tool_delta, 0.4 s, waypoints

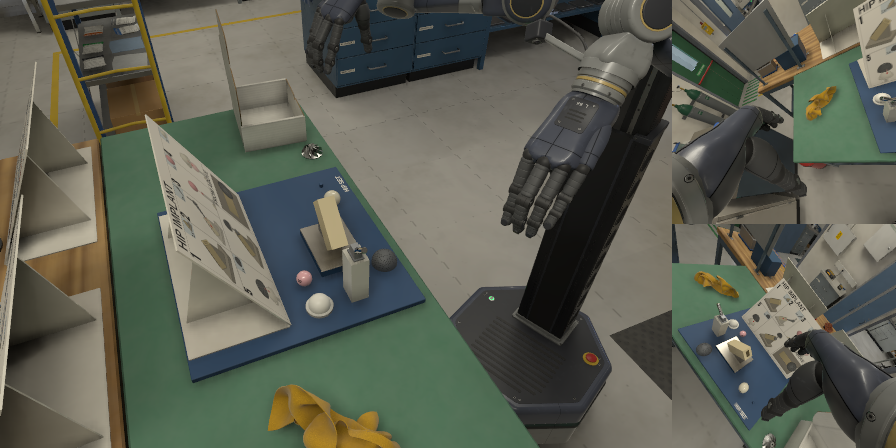R 9 415 921, 0 100 -1, -70 0 -71, 96, tips 15 -12 123, 21 106 124, 4 106 125, -13 107 122, -28 104 102. L 247 428 511, 0 100 -1, 70 0 71, 96, tips 15 12 123, 21 -106 124, 4 -106 125, -13 -107 122, -28 -104 102. Base. Camera 797, -2 67 74, 100 3 0

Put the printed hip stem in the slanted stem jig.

R502509503501500500500 L498491505499500500500 B524503513
